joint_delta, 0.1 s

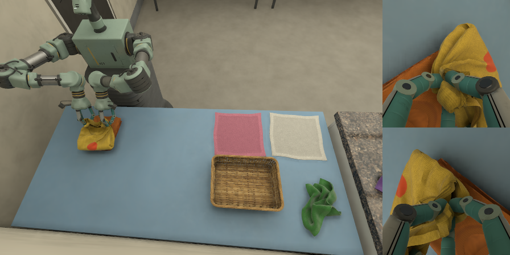R joints 107 24 -110 138 -154 103 85, 445 -85 908, 58 0 -82, -82 -4 -58, 5, tips 0 -6 145, 8 8 145, -10 9 142. L joints 107 16 -108 134 -152 104 91, 446 42 908, 58 0 -82, 82 4 58, 4, tips 0 7 146, 3 -9 145, -14 -4 143. Torso joints 281. Base. Camera 969 612 1835, -49 -10 -87, -8 99 -7

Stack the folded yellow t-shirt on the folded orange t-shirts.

R496500500506499502505525t500528479i467478467m526482477 L497497500504501504504530t500470478i468525466m532514475 B500500500
